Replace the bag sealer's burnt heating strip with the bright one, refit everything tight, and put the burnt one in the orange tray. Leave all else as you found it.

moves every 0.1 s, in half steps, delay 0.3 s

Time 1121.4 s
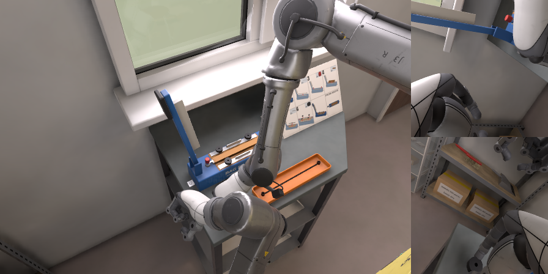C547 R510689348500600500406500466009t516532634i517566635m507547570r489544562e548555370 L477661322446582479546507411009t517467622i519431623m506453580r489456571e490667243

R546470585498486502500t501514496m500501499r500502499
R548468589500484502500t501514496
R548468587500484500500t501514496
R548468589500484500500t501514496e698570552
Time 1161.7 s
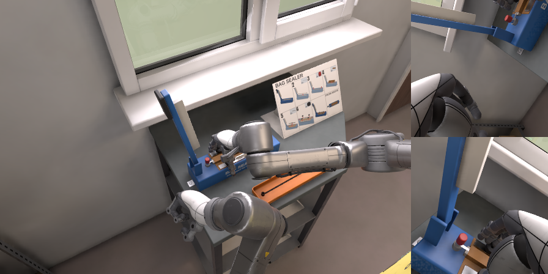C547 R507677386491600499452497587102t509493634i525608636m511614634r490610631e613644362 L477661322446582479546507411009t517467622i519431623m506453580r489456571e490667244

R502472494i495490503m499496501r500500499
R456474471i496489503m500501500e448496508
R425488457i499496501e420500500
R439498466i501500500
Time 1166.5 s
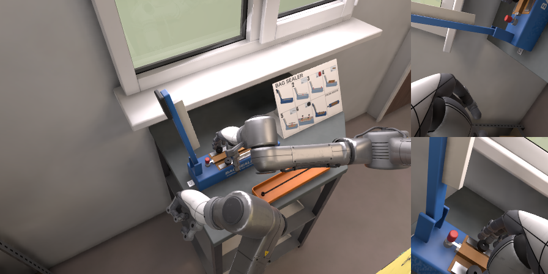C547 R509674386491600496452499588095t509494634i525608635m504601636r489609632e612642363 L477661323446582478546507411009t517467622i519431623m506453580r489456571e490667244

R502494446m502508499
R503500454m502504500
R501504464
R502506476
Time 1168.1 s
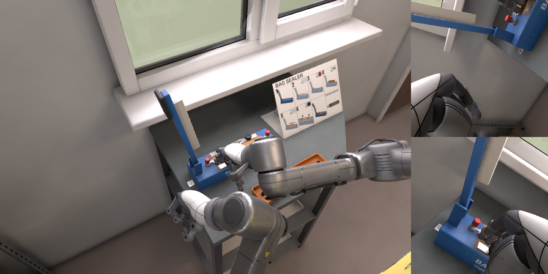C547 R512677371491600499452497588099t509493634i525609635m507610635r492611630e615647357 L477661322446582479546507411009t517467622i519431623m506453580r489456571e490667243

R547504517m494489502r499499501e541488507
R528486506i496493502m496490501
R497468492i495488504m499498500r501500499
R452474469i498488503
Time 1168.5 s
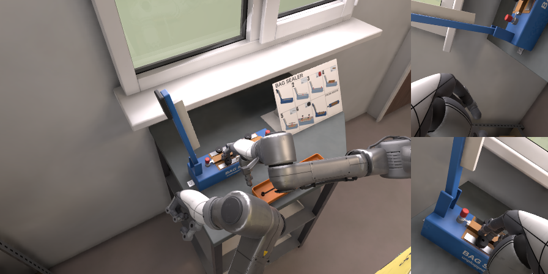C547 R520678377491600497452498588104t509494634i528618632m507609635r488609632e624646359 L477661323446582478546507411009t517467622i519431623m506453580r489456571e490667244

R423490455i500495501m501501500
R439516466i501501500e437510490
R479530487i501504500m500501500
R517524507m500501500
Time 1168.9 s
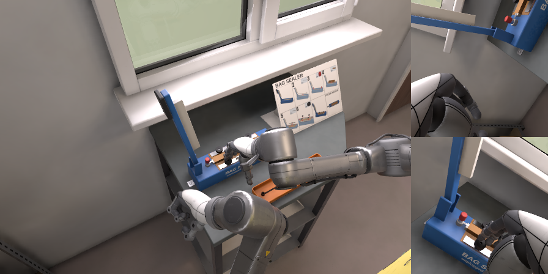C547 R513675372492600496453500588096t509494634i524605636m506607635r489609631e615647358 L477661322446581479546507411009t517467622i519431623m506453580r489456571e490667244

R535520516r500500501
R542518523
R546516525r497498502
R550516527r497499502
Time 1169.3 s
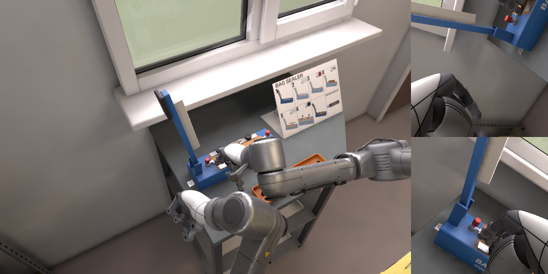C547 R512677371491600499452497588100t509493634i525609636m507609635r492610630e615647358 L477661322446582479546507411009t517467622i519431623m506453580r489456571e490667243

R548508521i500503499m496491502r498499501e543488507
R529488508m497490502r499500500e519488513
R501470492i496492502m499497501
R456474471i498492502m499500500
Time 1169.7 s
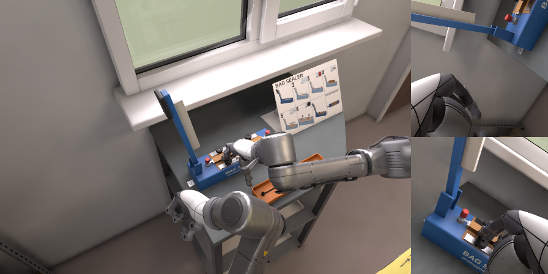C547 R520678376491600497452498588104t509493634i528618633m507610635r489609632e624646359 L477661323446582478546507411009t517467622i519431623m506453580r489456571e490667244

R423490457i499494501m500501500
R439516466i500498501
R479530487i501500500m501501500e483506491
R517524507e520498501
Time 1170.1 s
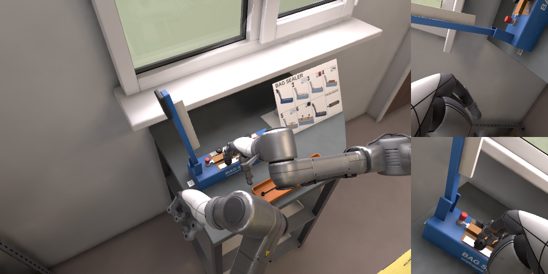C547 R513675372492600496453500588099t509493634i524609635m506608635r488609632e615647359 L477661323446581479546507411009t517467622i519431623m506453580r489456571e490667244

R535522516r501501500
R544518523r499500501
R546516525
R550516527r497499502
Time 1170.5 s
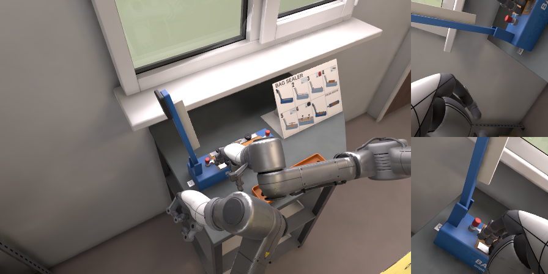C547 R513677372491600499452497588100t509493634i525609635m509611635r492610630e615647358 L477661322446582479546507411009t517467622i519431623m506453580r489456571e490667244

R550508521m494490502r498499501
R530488506i497495502m496490502r499499500
R501470492i495489503m499497500e487490513
R454474471i497488504m501500500e442500508
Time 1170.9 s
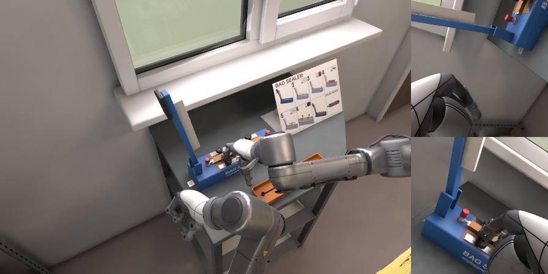C547 R521678377492600497452499588103t509493634i528617633m506608635r488609632e624646359 L477661323446582478546507411009t517467622i519431623m506453580r489456571e490667244

R423492457i499495501e414510496
R440516468i501501500e437512488
R479530487m500501500e483510489
R516524505e520504497
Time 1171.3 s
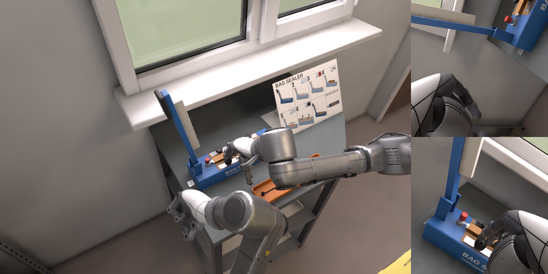C547 R511675371492600496453500588097t509493634i524605636m507608635r488609632e615646359 L477661323446582479546507411009t517467622i519431623m506453580r489456571e490667244

R535522514r502501500
R544518523r499499501
R548516525
R550516527
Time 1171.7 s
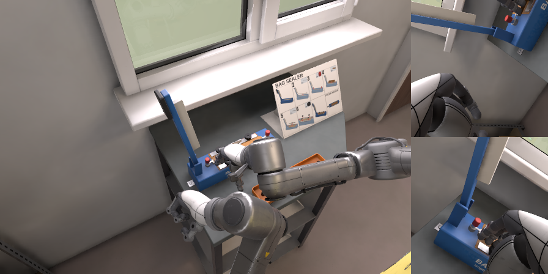C547 R512677371491600499453497588099t509493634i525608636m507609635r491610630e615647359 L477661322446582479546507411009t517467622i519431623m506453580r489456571e490667244

R548508521m496490502r499499501
R531490508m497489502
R501470492i496490503m499497501
R456474471i497489503m500501500e442498508
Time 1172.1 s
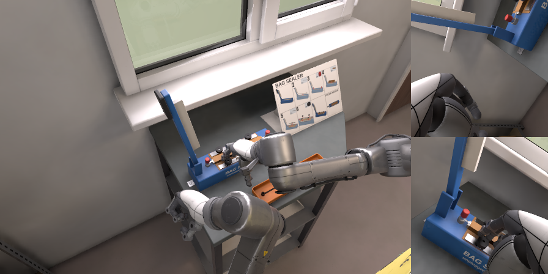C547 R519678376491600497452498588104t509493634i529617633m507610635r489609631e624645359 L477661323446582478546507411009t517467622i519431623m506453580r489456571e490667244

R425488459i499495501r500500499e414506500
R442498468i500501500e435506495
R477498486
hold
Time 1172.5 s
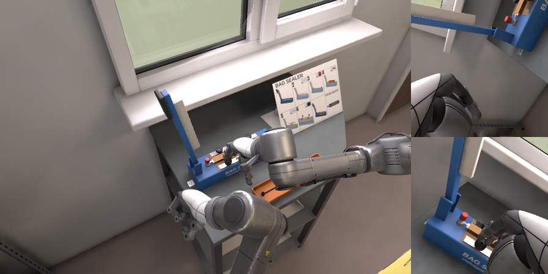C547 R511675371492600496453500588098t509493634i524606636m507608636r489609631e615646360 L477661323446582479546507411009t517467622i519431623m506453580r489456571e490667244

hold
hold
hold
R500518498
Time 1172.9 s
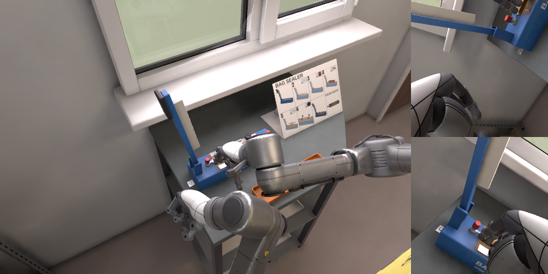C547 R510674370492600496453500588099t509493634i524609636m507608636r489609631e611646359 L477661322446582479546507411009t517467622i519431623m506453580r489456571e490667244

R504532500
R519526507
R533520516
R542518523r497499502
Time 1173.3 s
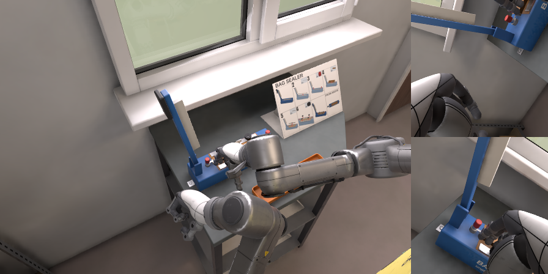C547 R510677370492600498453498588099t509493634i524609636m507608636r490609630e612647358 L477660322446582479546507411009t517467622i519431623m506453580r489456571e490667244

R546516525r497498502e545492509
R550514523m497496501r497498502e545490509
R545506517i500499500m496490502e538490505
R528488506m496489502
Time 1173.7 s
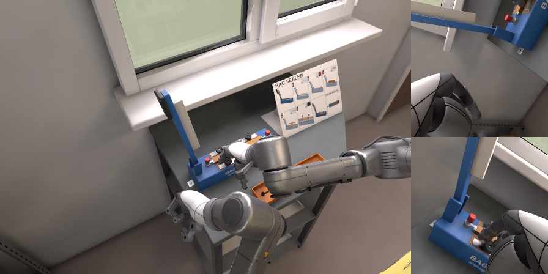C547 R517678375491600498451497587104t509493634i526612635m511617633r489609631e620646359 L477661322446582478546507411009t517467622i519431623m506453580r489456571e490667244

R499470492i496488503m498497500r500500499
R452474469i498489503m499500500
R423490457i499496501
R437512466i501501500e435510491
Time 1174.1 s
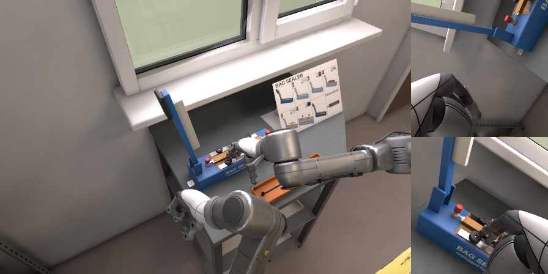C547 R520675376492600496453499588098t509493634i524608635m506607635r488609631e624644360 L477661323446581479546507411009t517467622i519431623m506453580r489456571e490667244

R479526487e481504493
R512520505i501502500
R531516512i500501500r501500501
R537514519
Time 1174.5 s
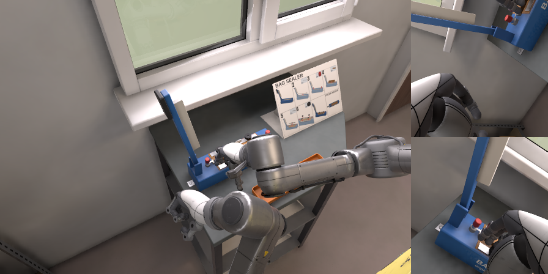C547 R509676370492600497453499588098t509493634i525607636m506608635r488609630e612646359 L477661322446582479546507411009t517467622i519431623m506453580r489456571e490667244

R537510519
R527498512r497500502
R508482499m497494502r498499501
R479484485m496493502r499500500
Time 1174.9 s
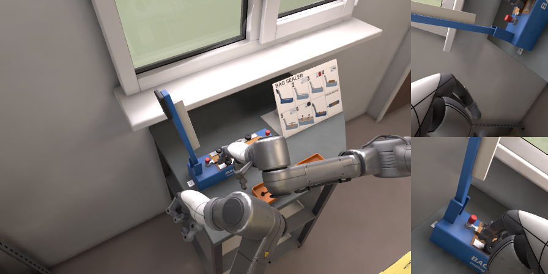C547 R514677373491600498452497587101t509493634i525608636m510614634r490609631e618646359 L477661322446582479546507411009t517467622i519431623m506453580r489456571e490667243

R458492475m498492501r500500499e448502502
R466512478m499499500e464504499
R489524493m501501500e492504495
R514520505
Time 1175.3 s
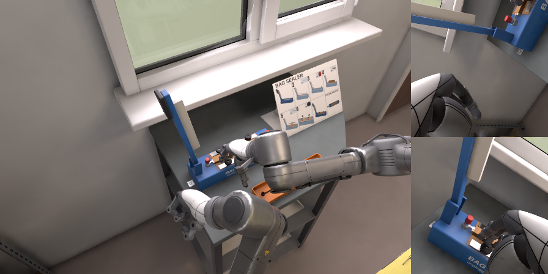C547 R512675371492600496453500588098t509493634i525608636m506607636r488609632e613646360 L477661323446582479546507411009t517467622i519431623m506453580r489456571e490667244

R529516512
R537514519
R540512521r497499502
R531512516m497498500r497499502
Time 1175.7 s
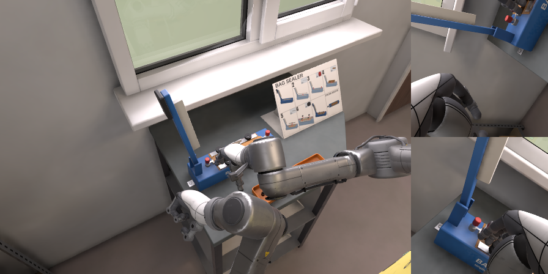C547 R512677371491600498452497588099t509493634i525608636m507608636r491610630e615646359 L477661322446582479546507411009t517467622i519431623m506453580r489456571e490667244

Rm494493501r498499501
Rm496489502r500499500
Rm495487502
R508504497i499498500m495485502
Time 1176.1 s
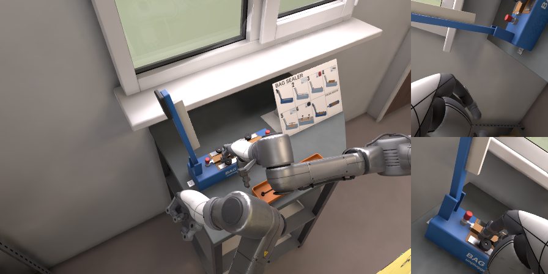C547 R516678374491600497452498587104t509493634i526610635m510617634r488609632e620645360 L477661323446582478546507411009t517467622i519431623m506453580r489456571e490667244

R504490496m495484502r500501500
R497478490i498497500m495482502
R477482480m496483502
R458492473i500501500m499485501e448502500
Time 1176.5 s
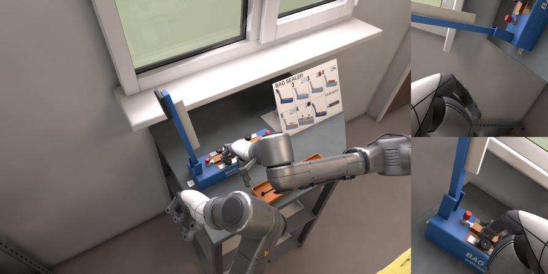C547 R516676374492600497452499588100t509494634i525609635m506612635r488609632e619645360 L477661323446582479546507411009t517467622i519431623m506453580r489456571e490667244

R467512480i501501500m502503500
R489524493m503509499
R512520505m502509499
R529516514
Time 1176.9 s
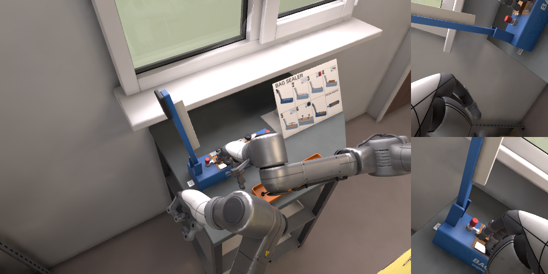C547 R510676370492600497453499588095t509493634i525609635m505602636r488609631e612646359 L477661322446582479546507411009t517467622i519431623m506453580r489456571e490667244

R538514521m500502500
R540512521r497498501
R531510514m497501501r498497500
hold
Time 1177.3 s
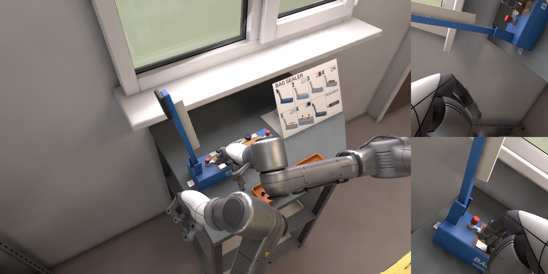C547 R513677372491600498452498588099t509493634i525608635m510608634r490611631e616646359 L477661322446582479546507411009t517467622i519431623m506453580r489456571e490667244

Rm495496502
Rm494494503r500501500
R508510503m493493503
R506496502m492492503
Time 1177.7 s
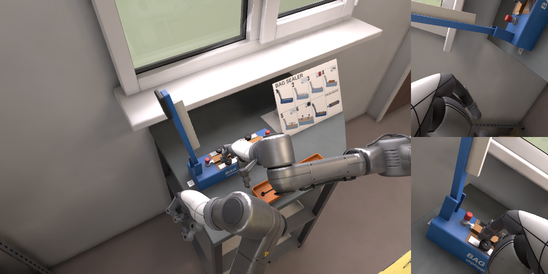C547 R516677373490600498451497587101t509493634i525608635m513613634r488608631e620646359 L477661322446582479546507411009t517467622i519431623m506453580r489456571e490667244

R500484500m491492503e485490513
R494476504m492490502
R487474509m494490501
R471480520m500500499
R458486529m501504498
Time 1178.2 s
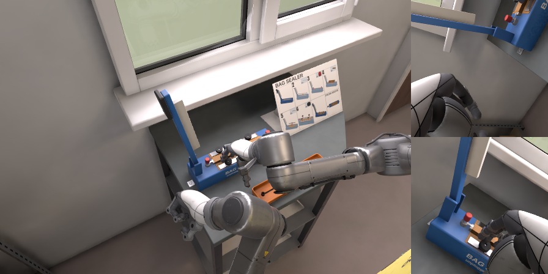C547 R515675374492600496452499588098t509493634i525608635m504606637r488609631e618644361 L477661323446582478546507411009t517467622i519431623m506453580r489456571e490667244

R456494533m502505499r501500500
R462498529m503503499
R473502522
R481504513
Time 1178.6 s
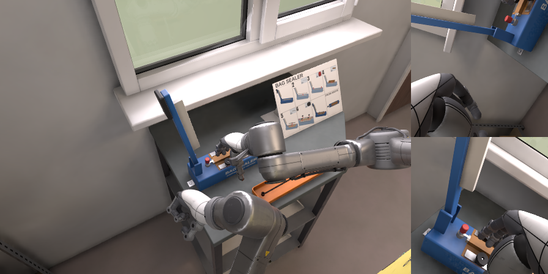C547 R509672379492600496453500588098t509493634i525608635m504607635r488609631e610642364 L477661323446582479546507411009t517467622i519431623m506453580r489456571e490667244

R490506507
R494506502
hold
hold
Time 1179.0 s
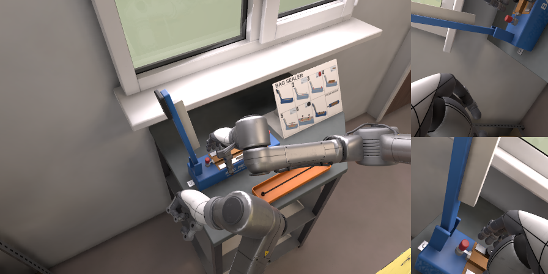C547 R503673383492600496453500588099t509493634i525608635m507609635r489609631e606641365 L477661322446582479546507411009t517467622i519431623m506453580r489456571e490667244

hold
R502518498e504502498
R504536498e508506493
R516528505
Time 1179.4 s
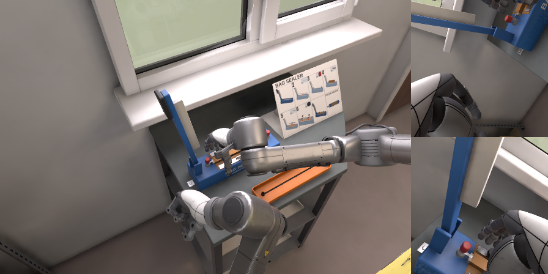C547 R502674383492600496453500588099t509493634i525608635m507609635r489609631e606641364 L477661322446582479546507411009t517467622i519431623m506453580r489456571e490667244

R529516512
R537514519
R540512521r497498501
R533512516m498499501r494498502
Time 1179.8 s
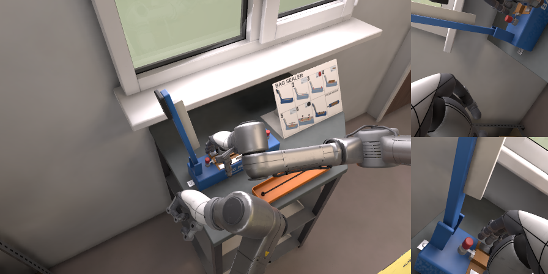C547 R505677384491600498452498588099t509493634i525608635m507609635r493611630e609642364 L477661322446582479546507411009t517467622i519431623m506453580r489456571e490667243

R521510509m496497502r496498501
Rm495495502r498500500
R506512502m494493502r501500500
R506510502t500498499i499503500m493495503r502503500
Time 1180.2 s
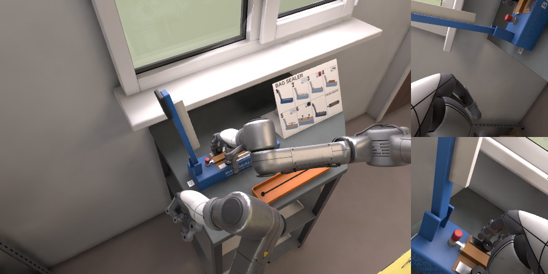C547 R509677387491600498451497587101t509493634i525608635m512613634r488609632e614641364 L477661322446582479546507411009t517467622i519431623m506453580r489456571e490667244

R502496498t500496499i499505499m493496503r501504500
R502482496m492496503
R505472492i500501500m492496502
R513462487e503488512
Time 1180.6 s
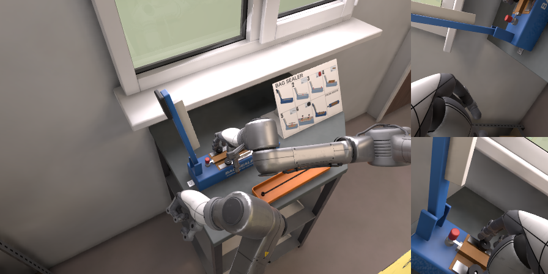C547 R509676387491600498452497587104t509492633i525612635m509613635r489612632e614641365 L477661322446582479546507411009t517467622i519431623m506453580r489456571e490667244

R530452476m501502499e517488511
R546444465e529490508
R557440458m502503499e534492504
R559442456m503501499e534492504
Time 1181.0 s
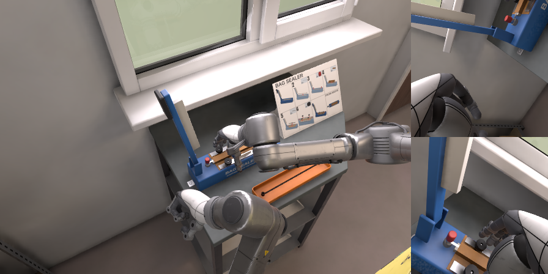C547 R511671385492600496453499588104t509490633i525613635m502610637r488613632e615639366 L477661323446582479546507411009t517467622i519431623m506453580r489456571e490667244

R553450462
R542460469
R532472476
R525482480
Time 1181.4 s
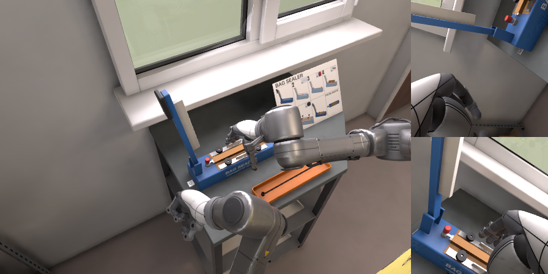C547 R524658376491600496453499588104t509490633i525612635m506612635r489613632e623638367 L477661322446582479546507411009t517467622i519431623m506453580r489456571e490667244

R517492487
R509500491
R504502494
hold
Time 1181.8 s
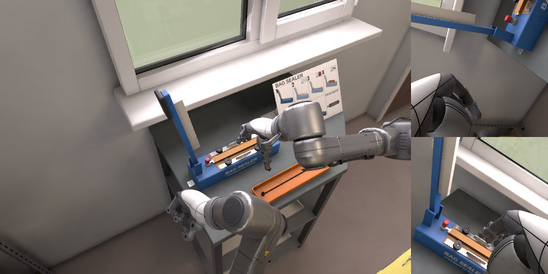C547 R529654373492600496453500588104t509490633i525612635m507612635r489613632e626638366 L477661323446582478546507411009t517467622i519431623m506453580r489456571e490667244

R500500498
hold
hold
hold
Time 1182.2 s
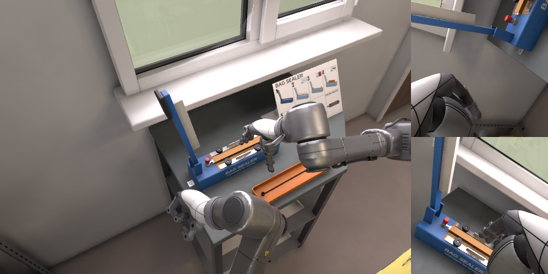C547 R530654372492600496453500588104t509490633i525612635m507612635r489613632e627638366 L477661323446582479546507411009t517467622i519431623m506453580r489456571e490667244

hold
hold
hold
hold
